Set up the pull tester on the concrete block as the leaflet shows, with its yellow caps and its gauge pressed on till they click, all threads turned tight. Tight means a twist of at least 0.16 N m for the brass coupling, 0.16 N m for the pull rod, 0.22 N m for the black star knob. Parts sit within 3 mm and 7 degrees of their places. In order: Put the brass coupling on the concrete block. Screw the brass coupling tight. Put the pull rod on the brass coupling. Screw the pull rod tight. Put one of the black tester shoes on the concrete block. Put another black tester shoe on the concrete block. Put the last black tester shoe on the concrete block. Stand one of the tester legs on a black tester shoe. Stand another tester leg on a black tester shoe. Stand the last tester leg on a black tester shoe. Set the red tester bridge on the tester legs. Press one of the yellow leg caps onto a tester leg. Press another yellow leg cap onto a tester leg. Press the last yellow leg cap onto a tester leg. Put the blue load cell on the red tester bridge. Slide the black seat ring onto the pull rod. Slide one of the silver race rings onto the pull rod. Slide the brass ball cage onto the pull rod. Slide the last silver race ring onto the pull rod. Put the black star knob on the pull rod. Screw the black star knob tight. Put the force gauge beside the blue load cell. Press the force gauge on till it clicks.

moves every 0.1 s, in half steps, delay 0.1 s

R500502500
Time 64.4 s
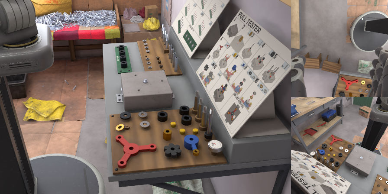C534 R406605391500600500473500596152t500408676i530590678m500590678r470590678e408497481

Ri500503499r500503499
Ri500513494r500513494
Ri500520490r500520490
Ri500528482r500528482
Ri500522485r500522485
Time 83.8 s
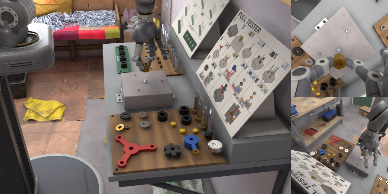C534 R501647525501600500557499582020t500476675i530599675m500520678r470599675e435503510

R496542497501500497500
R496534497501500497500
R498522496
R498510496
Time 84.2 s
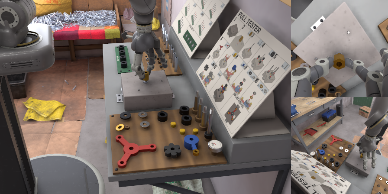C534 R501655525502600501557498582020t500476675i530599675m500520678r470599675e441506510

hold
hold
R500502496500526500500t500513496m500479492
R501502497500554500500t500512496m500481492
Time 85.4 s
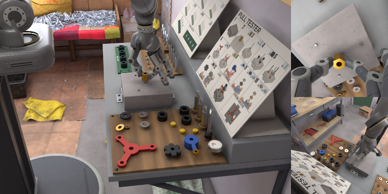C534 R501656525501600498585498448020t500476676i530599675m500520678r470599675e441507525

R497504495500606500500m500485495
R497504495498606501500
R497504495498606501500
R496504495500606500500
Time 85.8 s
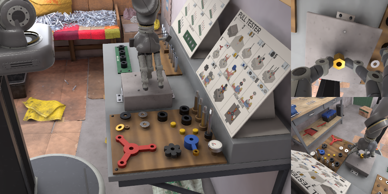C534 R501656525498600498509498400021t500476676i530599675m500520678r470599675e440510536

R496504495500606500500
R496504495500606500500
R496504497500606500500
R496504497500606500500
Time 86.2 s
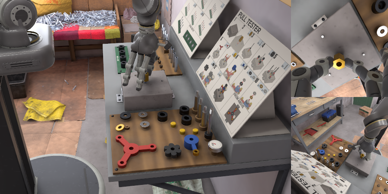C534 R501656524497600500441498419020t500476676i530599675m500520678r470599675e440513542

R496504497500606500500
R496504497500602500500
R497504499500584500500
R499504498500562500500
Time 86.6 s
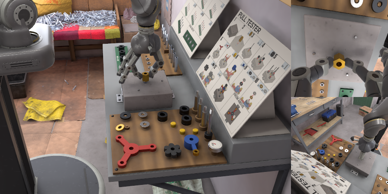C534 R500656525498600502401498486021t500476676i530599675m500520678r470599675e439517552

R499504498501534502500e498510519
hold
R498504496500500500500
hold
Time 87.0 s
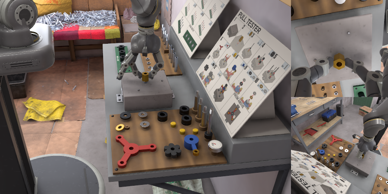C534 R500656525498600502400498508020t500476675i530599675m500520678r470599675e438519555

Rt500507498m500489496
Rt500502499m500496499
R499504498500498500500t500499500m500501500
R499504498500496500500t500498500m500502500
R499504498500492500500t500497500m500503500
R498502496500472500500t500495500m500504500
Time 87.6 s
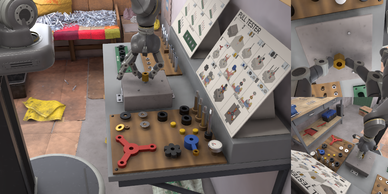C534 R500656525498600502400498507024t500475676i530599675m500522678r470599675e438519555

R498500496500448500500t500494500i500512492m500507500r500512492
R499500498500422500500t500497500i500519488m500505500r500519488
R499500498501402502500i500519487r500519487
R499500498501396502500i500514490r500514490
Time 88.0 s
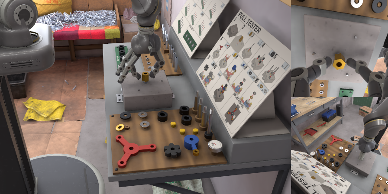C534 R501656524498600500405498468035t500470676i530609669m500528678r470608669e439516550

R499500498502394499500
R497500499502394499500
R498500496500396500500i500505496r500505496
R499500498500396500500i500505496r500505496
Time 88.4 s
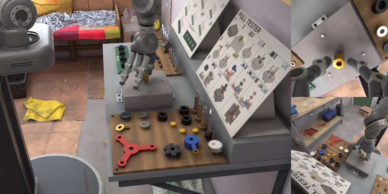C534 R500656525498600499459498409036t500470676i530620661m500528678r470620661e440512541

R499500498500396500500
R499500498500394500500
R499500498501394502500
R498500496501396502500i500502498r500502498
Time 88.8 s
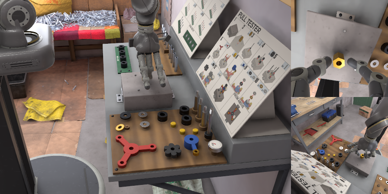C534 R501656525500600497550497413036t500470676i530623659m500528678r470623659e440508530

R498502496502396499500
R499502498502394499500
R497502499500396500500
R499500498500396500500i500503497r500503497
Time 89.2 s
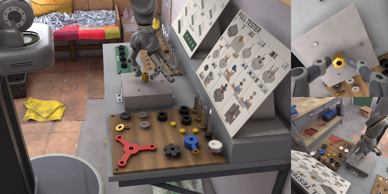C534 R501656525502600497595497468036t500470676i530623659m500528678r470623659e440507524

R498500496501396502500
R498502496501396502500
R499502498500394500500
R499500498500394500500
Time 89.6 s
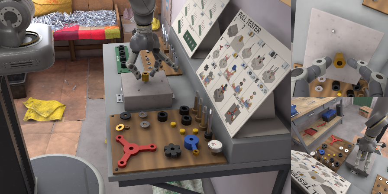C534 R501656525503600499588498548036t500470676i530622659m500528678r470623659e441506515

R498500496500396500500
R498502496503396501500
R498502496503396501500
R498502496500394500500
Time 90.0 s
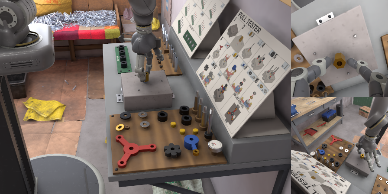C534 R500656525502600502523498597036t500470676i530622659m500529678r470622659e442507506

R498502496500394500500
R499502498500396500500
R498500496500396500500
R498500496500394500500
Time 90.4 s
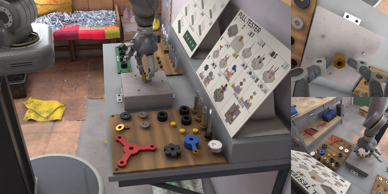C534 R500656525500600502444498583036t500470676i530622659m500529678r470622659e444509497

R498502496501398502500
R501502497503416501500
R499502498502440499500t500504500i500502498m500495499r500502498
R499500498500468500500m500494499
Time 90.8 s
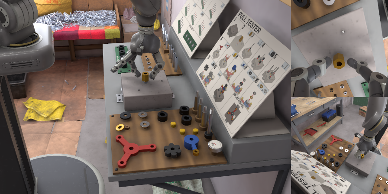C534 R500656525498600502402497521036t500470676i530622659m500529678r470622659e446511489

R497502499500492500500t500504500m500495500
R499502498t500504500m500496500
Rt500504500m500496500
Rt500504500m500495500
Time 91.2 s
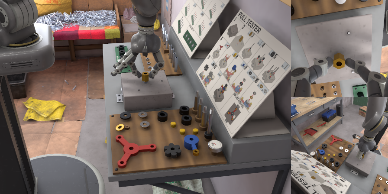C534 R500656525498600502400498507026t500474676i530621660m500523678r470621660e446512488

Rt500499500m500499500
R498500496500504500500t500503499m500495498
R498502496500526500500t500506498i500499501m500490496r500499501
R499502498500552500500t500510497i500495504m500486495r500495504
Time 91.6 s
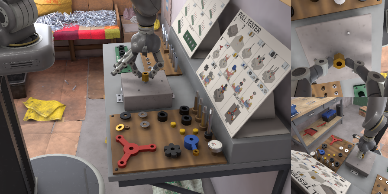C534 R500656525498600502401498516022t500475676i530621660m500521678r470621660e446512489

R499500498500578500500i500492507r500492507
R499500498500598500500t500509497i500491507m500486495r500491507
R499500498500604500500i500492506r500492506
R499500498499606498500
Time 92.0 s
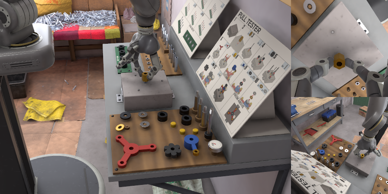C534 R500656525499600503428497569021t500476675i530613667m500520678r470613667e445510494

R499500498499606498500i500496502r500497502
R499500498500606500500
R501500497500606500500
R501500497500606500500i500495503r500499501
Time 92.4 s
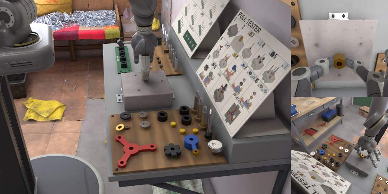C534 R500656525502600502503498600021t500476675i530607670m500521678r470609670e443508502

R501500497500604500500i500492504r500498501
R500500496500604500500
R500500496499606498500
R500500496499606498500i500495502r500503498
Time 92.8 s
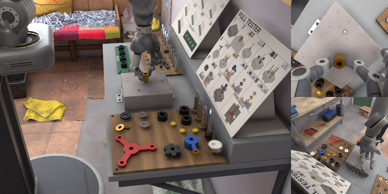C534 R501656525503600500582498557021t500476675i530600674m500520678r470602674e442506513

R500500496500606500500
R500500496500606500500
R499500494500606500500
R499500494500604500500
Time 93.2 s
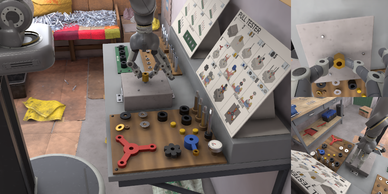C534 R501656525502600498597498477021t500476675i530596675m500520678r470604673e441507522

R499500494500604500500
R497502495500606500500
R497502495500606500500
R496500495500606500500
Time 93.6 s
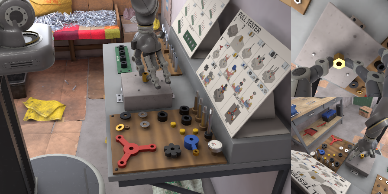C534 R501656525500600498549498413021t500476676i530596676m500520677r470604673e441509530

R496500495500606500500
R496502495500606500500
R496500495500606500500
R496500497500606500500
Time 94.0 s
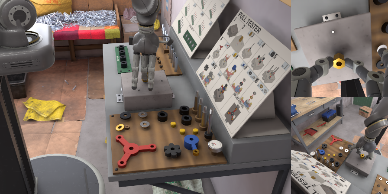C534 R501656525498600499478498402021t500476676i530596676m500520677r470604673e440510536

R496502497501604502500
R496502497501604502500
R496500497498606501500
R497500499498602501500
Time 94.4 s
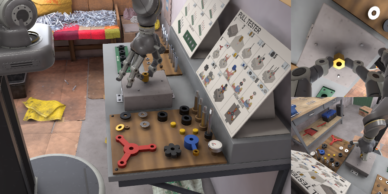C534 R501656524497600501413498450021t500476676i530596676m500520677r470604673e440514545

R497502499500584500500
R497500499500562500500
R499500498500532500500
R499500498500508500500
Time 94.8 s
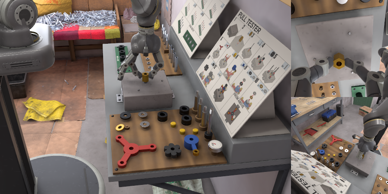C534 R500656525498600502400497508021t500476676i530596676m500520678r470604673e438519555

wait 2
Rt500505499m500493498r500502499
Rt500499500m500499500r500501500
R499500498500498500500t500498500m500501500
R499502498500492500500t500497500m500503500
